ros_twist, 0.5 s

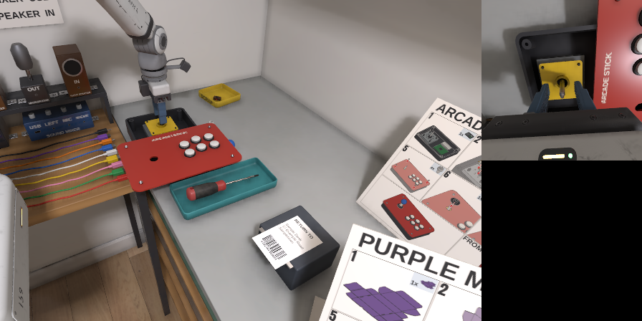R 506 446 72, 0 1 -100, 0 -100 -1, 44. Base. Camera 319 -346 554, 40 66 -63, 88 -48 6

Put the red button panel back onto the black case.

twist: {linear: {x: 0.007, y: -0.048, z: 0.087}, angular: {x: 0.00, y: 0.00, z: 0.00}}
gripper: {position: 0.086}
cmd_vel: {linear: {x: 0.000, y: 0.000}, angular: {z: 0.000}}
